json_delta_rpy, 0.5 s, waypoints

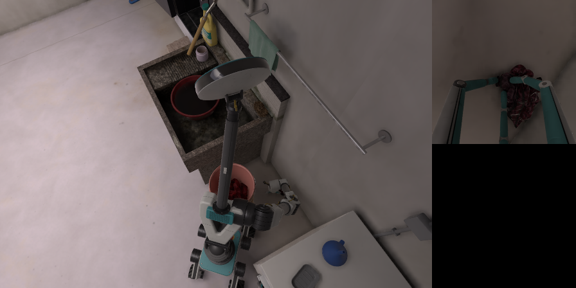R 587 -286 15, 15 -4 -99, 67 -73 13, 32, tips 0 -23 199, 19 11 199, -20 11 199. Base. Camera -54 -151 2230, 39 19 -90, 27 -96 -9

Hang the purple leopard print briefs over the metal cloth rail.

{"arm": {"position": {"x": -0.2, "y": 0.7, "z": -1.0}, "grip": 0.19, "thumb": {"thumb_x": 0.0, "thumb_y": -0.6, "thumb_z": 0.5}, "index": {"index_x": 0.3, "index_y": 0.2, "index_z": 0.1}, "middle": {"middle_x": -0.2, "middle_y": 0.0, "middle_z": 0.1}}, "base": {"forward": -0.1, "left": -0.3, "turn_left": 0.0}}
